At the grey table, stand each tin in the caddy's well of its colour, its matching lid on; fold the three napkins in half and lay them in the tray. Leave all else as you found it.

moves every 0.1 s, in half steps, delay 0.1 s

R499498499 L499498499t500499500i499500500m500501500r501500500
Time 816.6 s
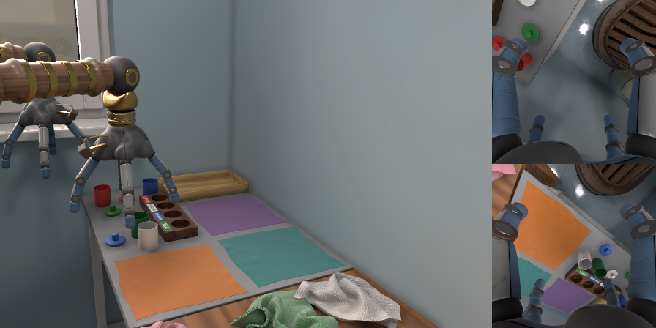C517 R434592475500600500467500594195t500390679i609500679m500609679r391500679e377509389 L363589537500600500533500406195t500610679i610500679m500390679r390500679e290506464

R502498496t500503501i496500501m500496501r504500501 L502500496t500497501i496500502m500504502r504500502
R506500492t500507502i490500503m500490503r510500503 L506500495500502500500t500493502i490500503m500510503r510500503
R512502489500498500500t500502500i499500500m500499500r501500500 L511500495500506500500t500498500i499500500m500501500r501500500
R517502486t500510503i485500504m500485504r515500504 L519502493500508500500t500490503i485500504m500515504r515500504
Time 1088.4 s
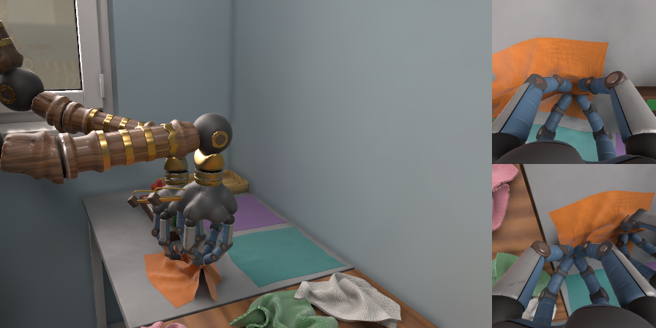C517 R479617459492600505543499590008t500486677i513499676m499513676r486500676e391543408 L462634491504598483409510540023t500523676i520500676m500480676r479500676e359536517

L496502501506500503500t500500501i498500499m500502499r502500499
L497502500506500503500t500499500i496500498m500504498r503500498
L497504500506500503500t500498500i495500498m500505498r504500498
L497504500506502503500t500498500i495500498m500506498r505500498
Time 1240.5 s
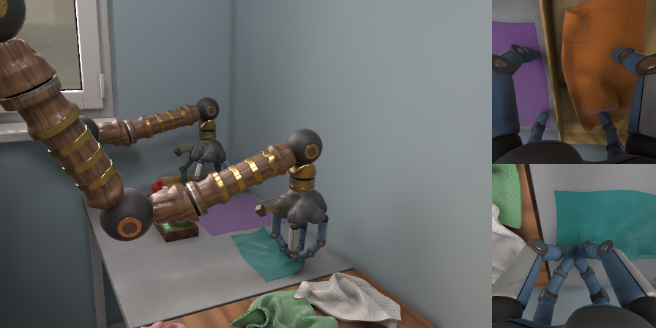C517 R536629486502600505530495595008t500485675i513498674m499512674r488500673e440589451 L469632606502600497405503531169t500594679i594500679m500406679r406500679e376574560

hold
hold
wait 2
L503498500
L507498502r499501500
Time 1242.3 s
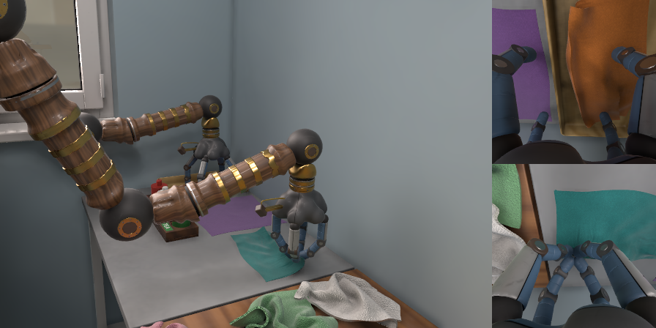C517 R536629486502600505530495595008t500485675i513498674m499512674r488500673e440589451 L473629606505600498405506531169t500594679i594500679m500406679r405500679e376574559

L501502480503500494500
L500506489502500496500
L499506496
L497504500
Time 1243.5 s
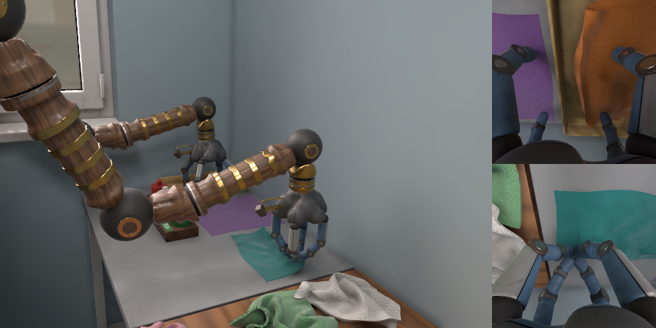C517 R536629486502600505530495595008t500485675i513498674m499512674r488500673e440589451 L472631605509600501405509531169t500594679i594500679m500406679r405500679e373577558

L491498505
L491498508
L491500508
L493500507
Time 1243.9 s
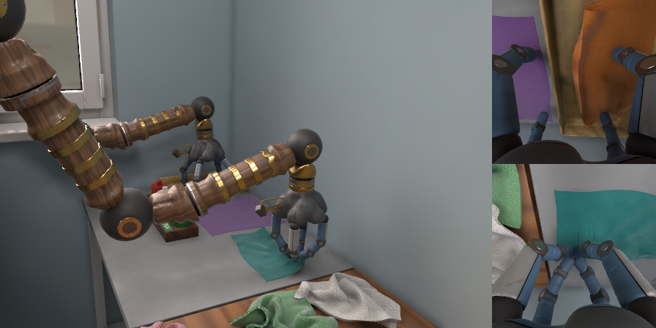C517 R536629486502600505530495595008t500485675i513498674m499512674r488500673e440589451 L470631607509600501405509531169t500594679i594500679m500406679r405500679e372577558

L494498503
L496498501501500499500
hold
hold
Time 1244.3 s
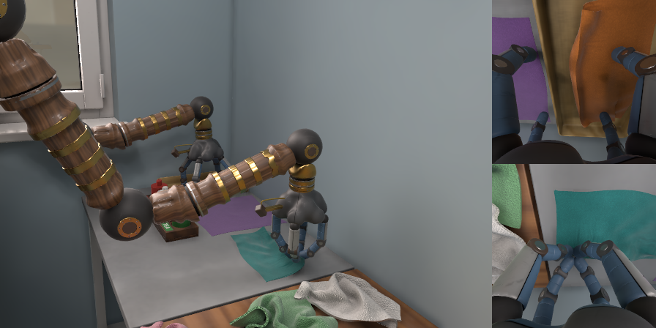C517 R536629486502600505530495595008t500485675i513498674m499512674r488500673e440589451 L470631608509600501405509531169t500594679i594500679m500406679r405500679e372577558

L499492499
L499486499e502492511
L497476500
L497470500t500498500i498500500m500502500r502500500
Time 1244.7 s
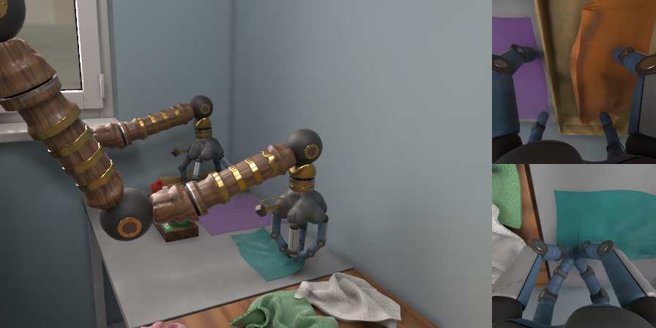C517 R536629486502600505530495595008t500485675i513498674m499512674r488500673e440589451 L470629608509600501405509531169t500594679i594500679m500406679r405500679e371577559

L499464499t500497500i496500500m500504500r504500500
L499462499t500494500i491500501m500509501r509500501
L502472493t500501500i499500500m500501500r500501500
L506484483499498501500t500498500i495500500m500505500r504500500
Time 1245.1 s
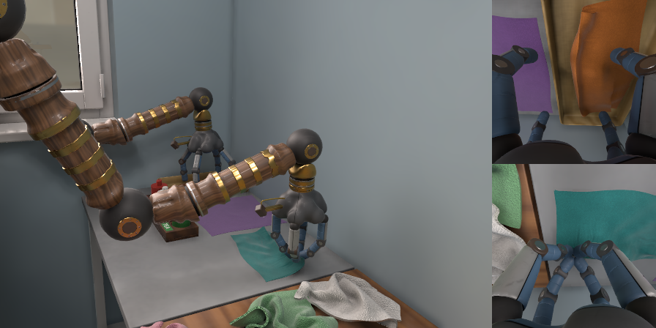C517 R536629486502600505530495595008t500485675i513498674m499512674r488500673e440589451 L470621607510600501405509531159t500590679i589500679m500411679r411500679e372576560

L514488474t500501499i500500499m500500499r500500499
L517484465t500499500i498500500m500501500r501500500
L518482461499498499500t500495501i492500501m500508501r507500501
L520484460497496500500t500495500i496500500m500504500r505500500
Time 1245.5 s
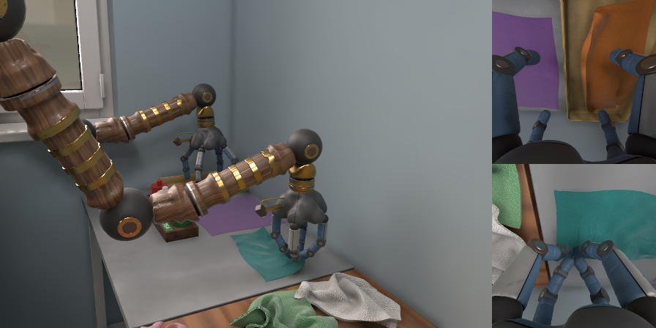C517 R536629486502600505530495595008t500485675i513498674m499512674r488500673e440589451 L473619602509600501405508530159t500591679i587500679m500412679r411500679e374575559

L521484458t500495500
L520486460499498501500t500497499i498500499m500502499r503500499
L521490458499498501500t500497500i498500500
L521492458499496499500t500497500i496500500m500505500r505500500
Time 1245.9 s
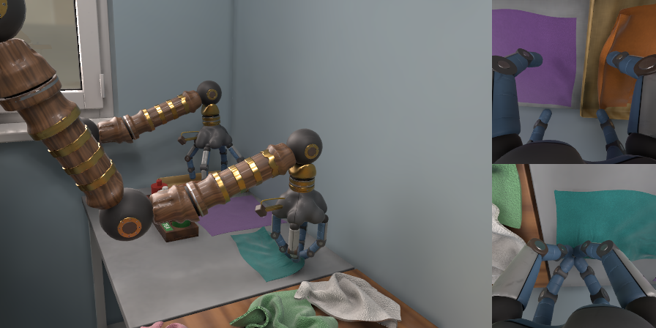C517 R536629486502600505530495595008t500485675i513498674m499512674r488500673e440589451 L478615592508600500404508527146t500584679i582500679m500418679r418500679e379574555

L521494458497496497500t500496500
L521496461496498498500t500496500i495500500m500505500r505500500
L522498460494498500500t500496500i496500500m500504500r504500500
L522498460494496500500t500497500i495500500m500505500r505500500
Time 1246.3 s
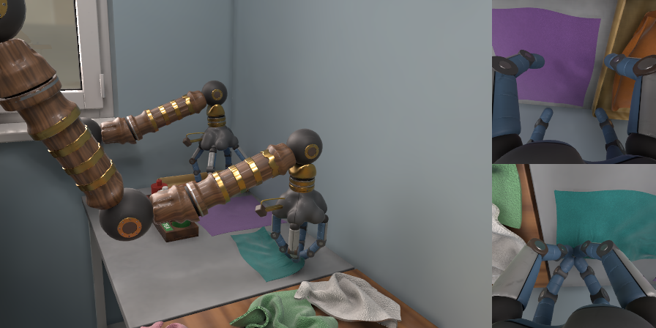C517 R536629486502600505530495595008t500485675i513498674m499512674r488500673e440589451 L484615583509600498403509524137t500579679i577500679m500423679r423500679e382573552

L522498460493496498500t500497500i495500500m500504500r505500500
L522498460494496497500t500495500i495500500m500505500r505500500
L521500458496496498500t500496500i495500500m500505500r505500500
L522500460494496500500t500495500i495500500m500505500r505500500
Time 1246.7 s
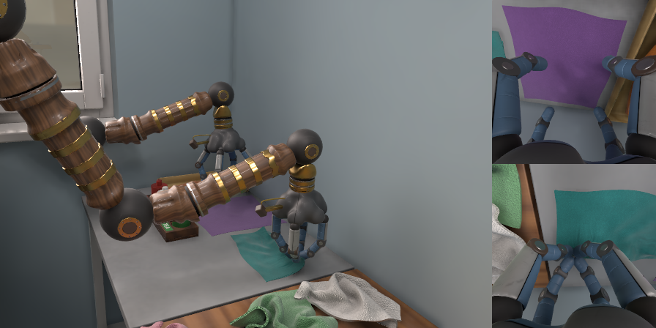C517 R536629486502600505530495595008t500485675i513498674m499512674r488500673e440589451 L489615573510599494403511521127t500575679i572500679m500428679r428500679e386572549

L524500458493498498500t500495500i495500500m500505500r505500500
L525500460494498497500t500495500i495500500m500505500r505500500
L524500461494496497500t500495500i495500500m500505500r505500500
L522500460493496498500t500495500i495500500m500505500r505500500
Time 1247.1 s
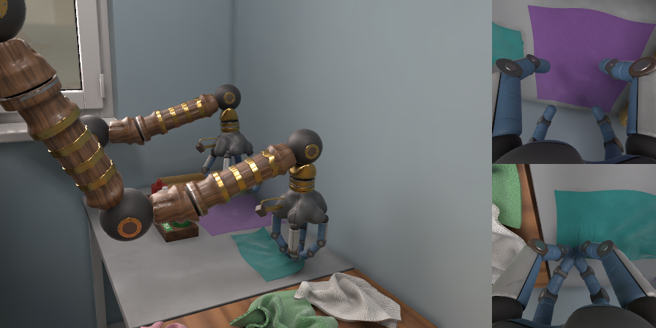C517 R536629486502600505530495595008t500485675i513498674m499512674r488500673e440589451 L496615564511599490402512518115t500569679i566500679m500434679r434500679e390570546

L522502460493496498500t500495500i495500500m500505500r505500500
L524500461494496497500t500495500i495500500m500505500r505500500
L524500461494496497500t500495500i495500500m500505500r505500500
L525500463496496498500t500495500i495500500m500505500r505500500
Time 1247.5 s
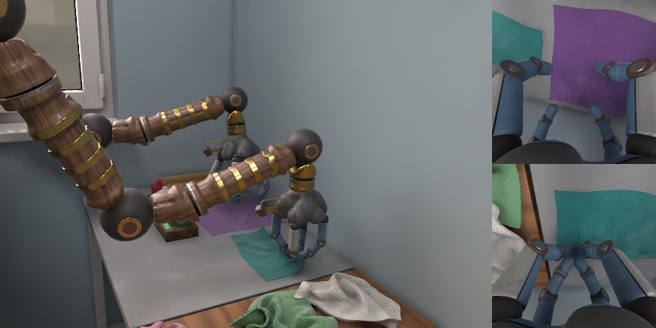C517 R536629486502600505530495595008t500485675i513498674m499512674r488500673e440589451 L502616555512598485402514514103t500562679i561500679m500440679r440500679e393568542

L524500461494498500500t500495500i495500500m500505500r505500500
L524502461493498498500t500495500i495500500m500505500r505500500
L525504463493496498500t500495500i495500500m500505500r505500500
L524506464493496498500t500495500i495500500m500505500r505500500
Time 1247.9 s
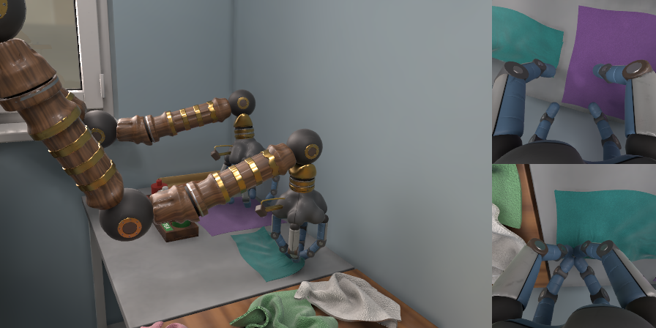C517 R536629486502600505530495595008t500485675i513498674m499512674r488500673e440589451 L508617546513597481402515511091t500556679i555500679m500445679r445500679e398565539

L524508464493498498500t500495500i495500500m500505500r505500500
L525508463493498498500t500495500i495500500m500505500r505500500
L527508464493496498500t500495500i495500500m500505500r505500500
L527512464494496500500t500495500i495500500m500505500r505500500
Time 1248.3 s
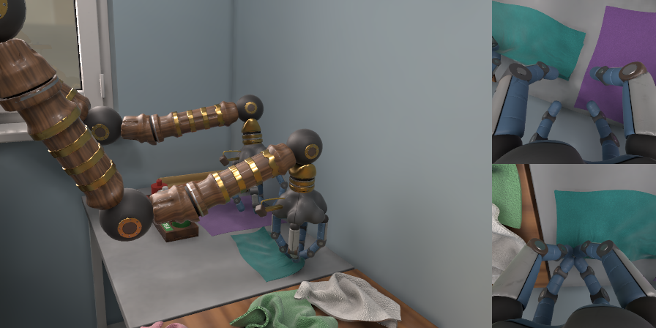C517 R536629486502600505530495595008t500485675i513498674m499512674r488500673e440589451 L514619537513596476401515508078t500549679i549500679m500451679r451500679e403560536

L526512467493498498500t500495500i495500500m500505500r505500500
L525512465493498498500t500495500i495500500m500505500r505500500
L522512468494496500500t500495500i495500500m500505500r504500500
L521512469494498500500t500497499i496500499m500504499r505500499
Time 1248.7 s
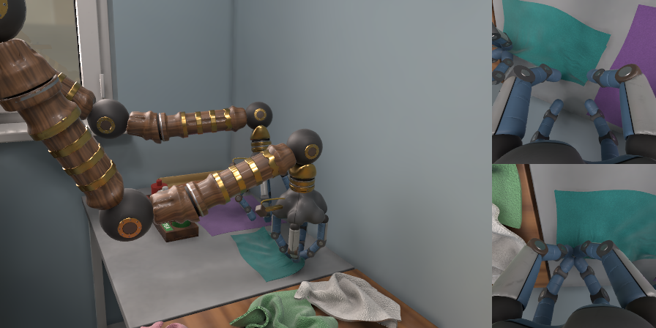C517 R536629486502600505530495595008t500485675i513498674m499512674r488500673e440589451 L521623529513595472401515505066t500543679i543500679m500457679r457500679e408554533

L516508479496498498500t500498500i498500500m500502500r502500500
L509502486497498497500t500498500i496500499m500503499r503500499
L502500493t500494498i491500497m500508497r508500497
Lt500499500i499500500m500501500r501500500
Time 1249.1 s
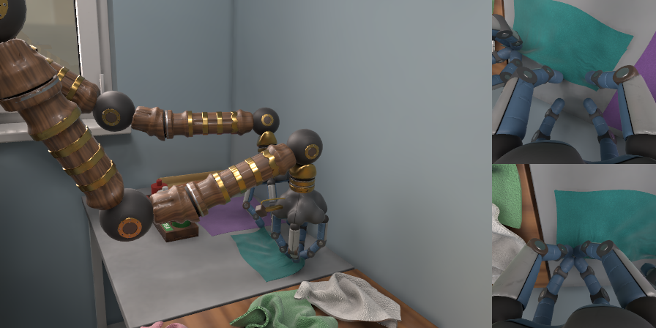C517 R536629486502600505530495595008t500485675i513498674m499512674r488500673e440589451 L525625525514594469401516503059t500540678i539500678m500461678r461500678e411551531

Li503500501m500498501r498500501
hold
hold
hold
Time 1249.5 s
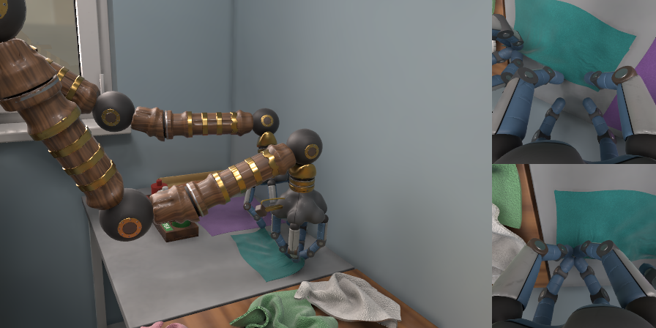C517 R536629486502600505530495595008t500485675i513498674m499512674r488500673e440589451 L525625525514594469401516503058t500539678i539500678m500461678r461500678e411551531

L495504491500504500500
L495514483500508500500
L495516486
L496516496
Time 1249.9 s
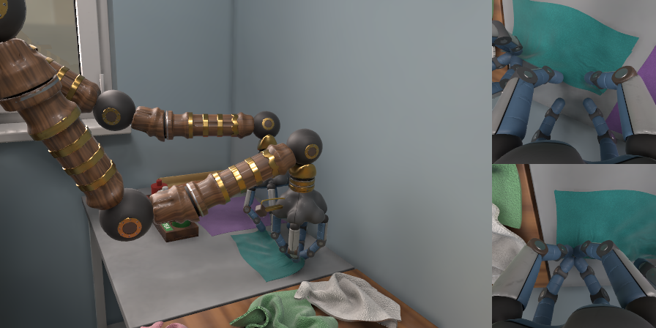C517 R536629486502600505530495595008t500485675i513498674m499512674r488500673e440589451 L525628522513594469401516507058t500539678i540500679m500461678r461500679e412550530

L496514501
L494510500
L496506498
L496504498t500498500i498500500m500502500r502500500
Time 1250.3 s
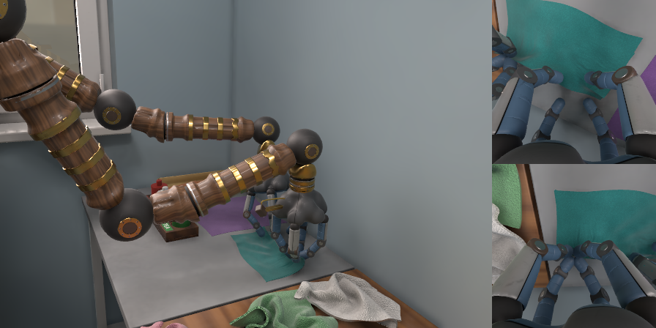C517 R536629486502600505530495595008t500485675i513498674m499512674r488500673e440589451 L524631522513594469401516507058t500539678i540500679m500461678r461500678e412549530

L496502501i497500499m500503499r503500499
L493502501503502500500t500495499i492500498m500508498r507500498
L493500501t500492497i488500496m500512496r512500496
L493498501501500501500t500494498i491500497m500509497r509500497
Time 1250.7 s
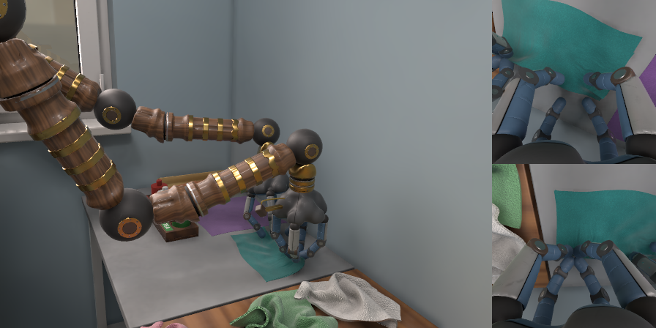C517 R536629486502600505530495595008t500485675i513498674m499512674r488500673e440589451 L524632523513595470402515508046t500534677i532500677m500468677r468500676e412549530

L493498504t500494498i491500497m500509497r509500497
L493498504t500504503i505500504m500495504r494500504
L493498504501500501500t500501503i503500504m500497504r496500504
L494498503t500500502i502500503m500498503r497500503
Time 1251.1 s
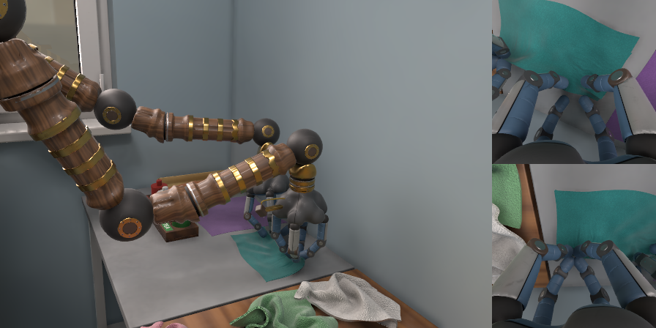C517 R536629486502600505530495595008t500485675i513498674m499512674r488500673e440589451 L524632524511595471401514508043t500533678i530500678m500470678r470500677e413549530

L493498501501500501500t500496501i497500501m500503501r501500502
L491500503t500495500i496500500m500504500r503500501
L491500503503500500500t500495500i495500500m500505500r503501501
Lt500498500i499500500m500501500r501501501
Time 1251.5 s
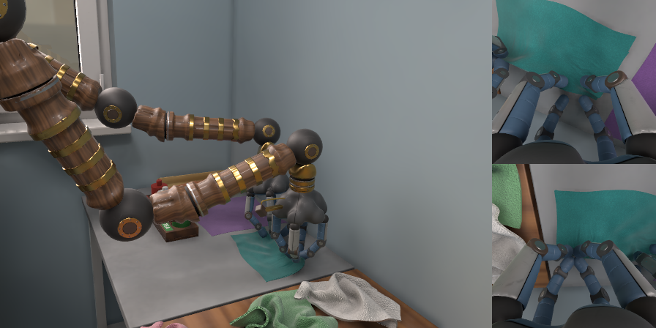C517 R536629486502600505530495595008t500485675i513498674m499512674r488500673e440589451 L523632524511595472401513508034t500527679i527500679m500473679r474498678e413549530

Lt500496498i494500497m500506497r505502498
L494500500t500492496i488500495m500511495r510502495
Lt500490495i485500493m500515493r514501493
Li490500495m500510495r510500495
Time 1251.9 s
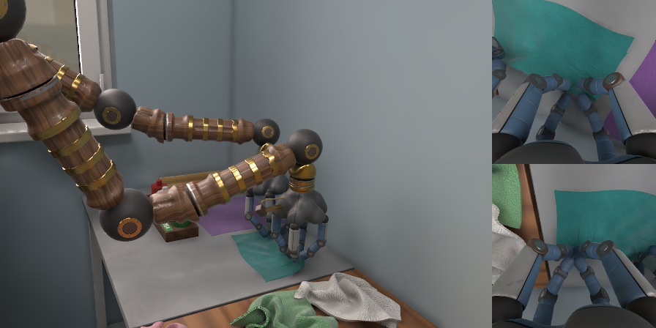C517 R536629486502600505530495595008t500485675i513498674m499512674r488500673e440589451 L523633524511596472401513508015t500519675i516500674m500484674r483500674e412549530

L497494500500500500500r505500498
Lt500508504i512500506m500488506r489500506
L494496500t500508505
Lt500507504
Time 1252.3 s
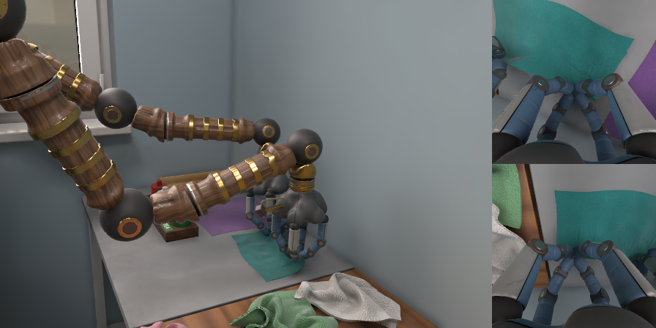C517 R536629486502600505530495595008t500485675i513498674m499512674r488500673e440589451 L523632524510596472401513508023t500522677i521500677m500479677r479500677e413549530

hold
Lm500499501
Lr498500502
Lt500499500
Li499500499m500502499r499500500
L493500501501500501500t500495497i493500497m500508496r505500497
Lt500491496i488500495m500513494r511500495
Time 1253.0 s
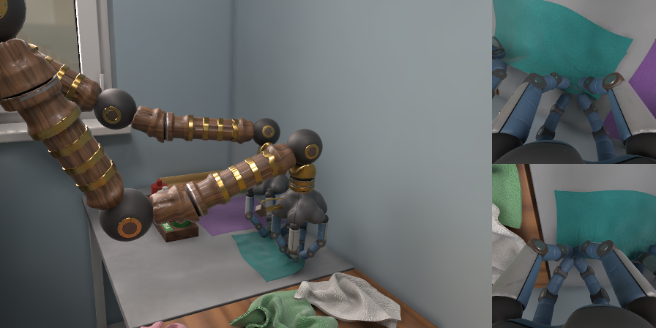C517 R536629486502600505530495595008t500485675i513498674m499512674r488500673e440589451 L523632525510596473401513508027t500523679i524500678m500477678r478500678e413549530

L494498503501500501500t500491496i487500494m500513494r512500494
L493498504
L491498503t500497499
L491500503501500501500m500503499r503500499
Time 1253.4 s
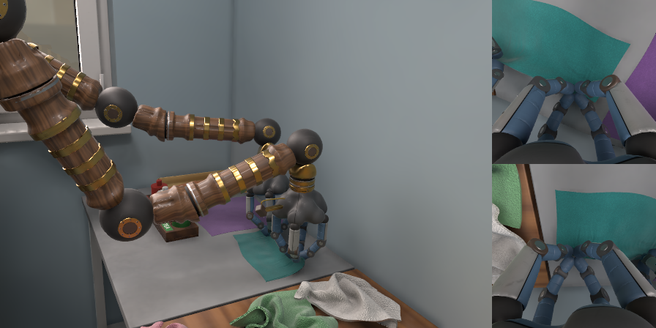C517 R536629486502600505530495595008t500485675i513498674m499512674r488500673e440589451 L522633525509596473401512508007t500515675i512501673m500488673r487500673e413548530

Lt500498499i497499499r504500499
L493496501503500500500m500504499
L491498503t500497499m500504498
L491498503501500501500i496499499r504500498
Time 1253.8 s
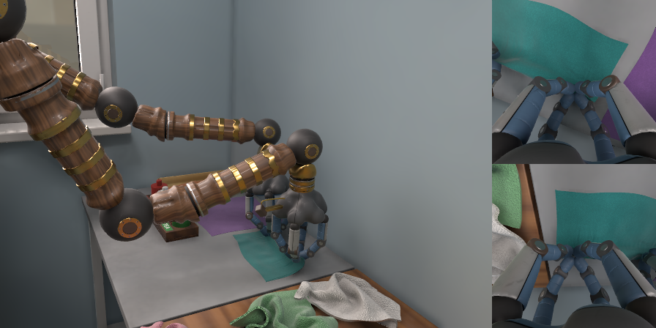C517 R536629486502600505530495595008t500485675i513498674m499512674r488500673e440589451 L522633526508596475401511508006t500514675i512501673m500489674r488500674e413549530

Lm500504498
Lt500497499m500505498r505500498
Li496499498
Lt500496498
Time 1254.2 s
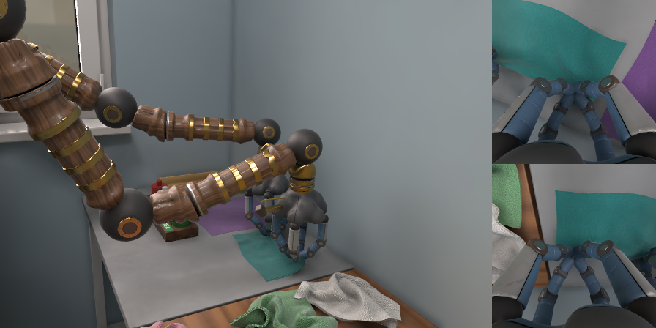C517 R536629486502600505530495595008t500485675i513498674m499512674r488500673e440589451 L521633526508597475401510508005t500514675i511501674m500489674r488499674e413548530

Li495499498m500506497r506500497
hold
hold
Li495499497
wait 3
L494494500
L494488500
L494486500
L496484501
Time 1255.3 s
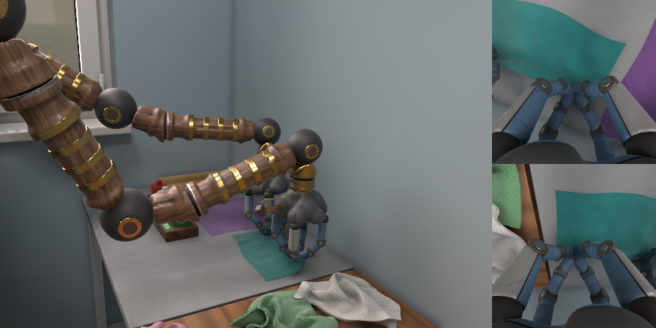C517 R536629486502600505530495595008t500485675i513498674m499512674r488500673e440589451 L521632526508597475401510508005t500514676i510501674m500489674r488499674e413549530

L496482501
L494480500
hold
hold
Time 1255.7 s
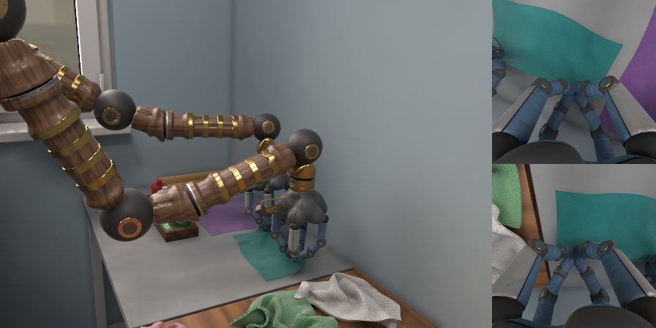C517 R536629486502600505530495595008t500485675i513498674m499512674r488500673e440589451 L521629526508597475401510508005t500514676i510501674m500489674r488499674e412550531

hold
L497496500
hold
R497496500 L494494500501502499500
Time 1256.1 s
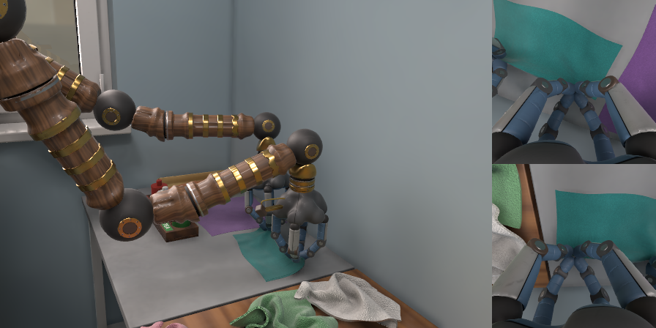C517 R536629486502600505530495595008t500485675i513498674m499512674r488500673e440589451 L521629526508597475401510508005t500514676i510501674m500489674r488499674e412550531

R493486498502500496500 L487486498504508496500
R489474497503502492500 L482474495509512492500
R486468497503504492500 L478470494509514489500
R486468497504504493500 L478470494509516489500
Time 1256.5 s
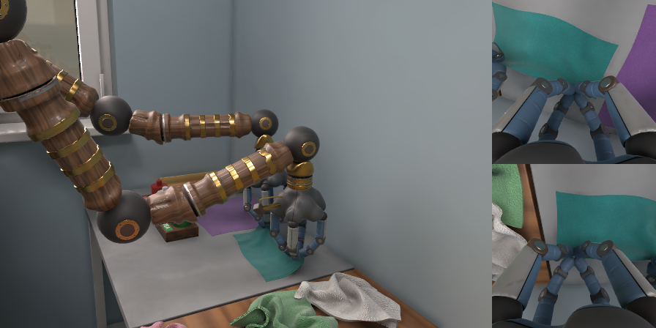C517 R535627486505600506531493595008t500485675i513498674m499512674r488500673e438590450 L520626526510597478402513514005t500514676i510501674m500489674r488499674e408555531

R487470495504504493500 L479472495510516490500
R490470495504504493500 L479472495510516490500
R489470497503504492500 L479472495510516490500
R487470495503502492500 L479472495510514490500
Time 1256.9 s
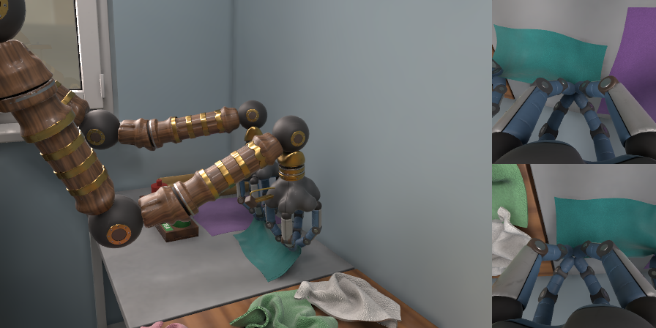C517 R533619485512599509534487593008t500485675i513498674m499512674r488500673e434593448 L515619525517597485406520528005t500514675i510501674m500489674r488499674e399566531

R490472498503500492500 L482472495507506493500t500496498
R493470501503498492500 L487472498504498496500
R493462504505494490500 L486462500504494493500
R493454507505490487500 L479454501506490492500
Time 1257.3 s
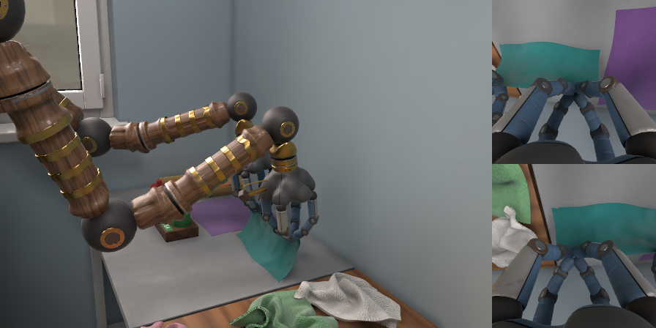C517 R531613485518598511533483593008t500485675i513498674m499512674r488500673e432594447 L512613524521597489408523533005t500514676i510501673m500489675r488499674e396569531

R491452511505488487500 L473452503507486490500
R488454517505488487500 L473454506507486490500t500496498
R488460519506488489500 L473462509507486493500
R489466524506486489500 L471466513506484495500r507501497
